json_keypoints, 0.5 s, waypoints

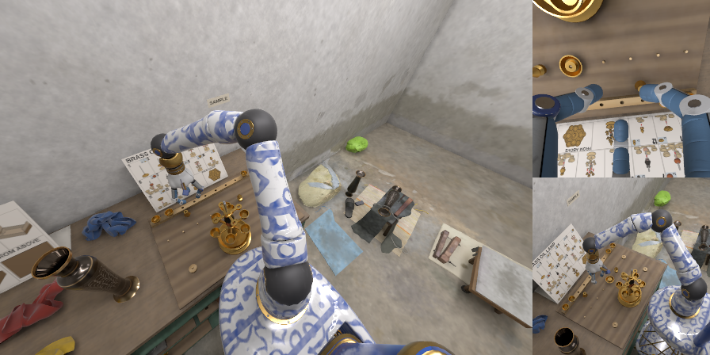R 542 91 222, -2 2 -100, 60 80 0, 46, tips 0 -31 147, 27 16 146, -27 15 147. Base. Camera 3 104 826, 53 -40 -75, -60 -80 0
{"arm": {"points": [544.2, 89.1, 341.5, 522.1, 64.7, 221.4, 561.9, 117.9, 221.7], "thumb": [0.0, -31.4, 146.7], "index": [27.1, 15.5, 146.4], "middle": [-27.0, 15.5, 146.9]}, "base": [0.0, 0.0, 0.000]}

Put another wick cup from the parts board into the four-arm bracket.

{"arm": {"points": [661.7, 206.6, 219.9, 644.0, 178.5, 99.9, 679.5, 234.9, 99.9], "thumb": [0.0, -30.8, 146.6], "index": [26.8, 15.6, 146.7], "middle": [-26.8, 15.6, 146.6]}}
